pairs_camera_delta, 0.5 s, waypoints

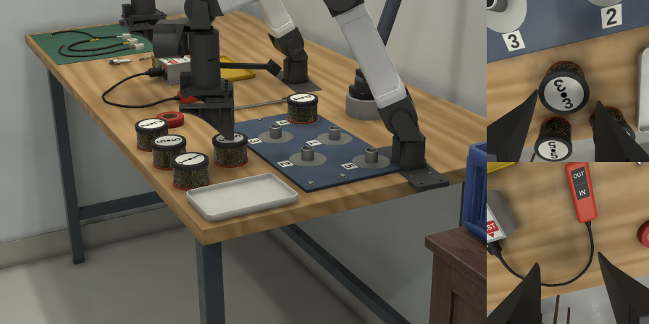R -191 -275 1959, 3 93 37, 34 34 -88, 75. L -25 -68 1588, 3 92 39, 0 39 -92, 75. Camera 626, -3 -92 -39

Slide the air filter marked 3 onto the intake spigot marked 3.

R: position x=+0 y=+0 z=+0 | L: position x=-1 y=+16 z=+11 rotation rx=+0.0 ry=+0.8 rz=+0.4
